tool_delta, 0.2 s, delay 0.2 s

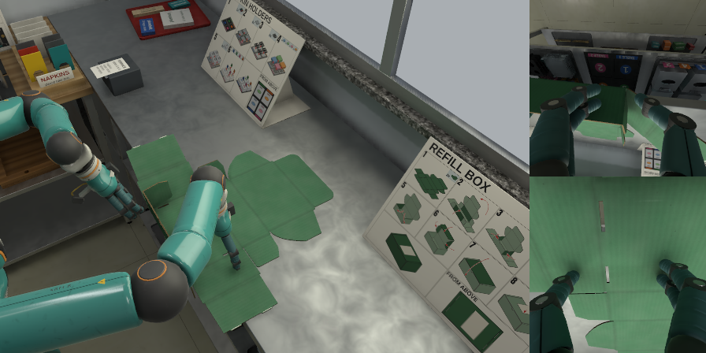R -106 929 666, 6 100 4, -54 0 84, 112, tips 0 -64 146, 12 65 146, -12 64 147. L -338 881 760, 40 91 12, -50 11 86, 47, tips 0 33 146, 12 -31 147, -12 -31 147. Base. Camera 948, 0 72 70, 100 0 0

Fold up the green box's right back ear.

R491483472489494508479t500511502i500489502m500492502 L468476455498511500519t500509500i500491500m500491500 B500500500
